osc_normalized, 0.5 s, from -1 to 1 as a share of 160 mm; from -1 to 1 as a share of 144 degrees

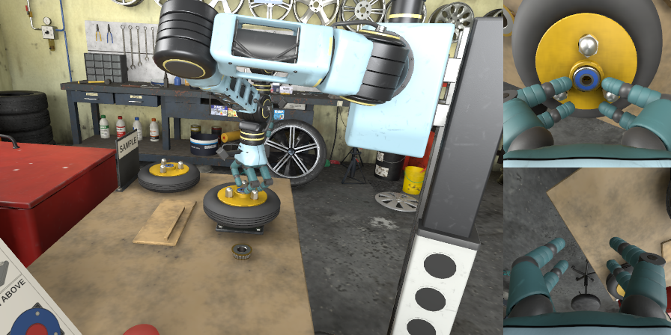R 445 -167 171, 0 0 -100, 3 100 0, 58, tips 18 -37 131, 19 37 131, -19 37 131, -19 -37 131. L 340 90 84, 1 -1 -100, 82 -58 1, 32, tips 19 24 109, 19 -25 109, -19 -24 109, -19 23 109. Base. Camera -8 779 426, 42 -84 -34, -89 -46 5

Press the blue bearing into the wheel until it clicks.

[0.000, 0.000, 0.000, 0.000, 0.000, 0.000, -0.04, 0.000, 0.000, 0.000, 0.000, 0.000, 0.000, 0.000, 0.000, 0.000, 0.000, 0.000, 0.000, -0.002, 0.004, 0.049, 0.000, 0.000, 0.000, 0.42, 0.000, 0.000, 0.000, 0.000, 0.000, 0.000, 0.000, 0.000, 0.000, 0.000, 0.000, 0.000, 0.000, 0.000, 0.000]
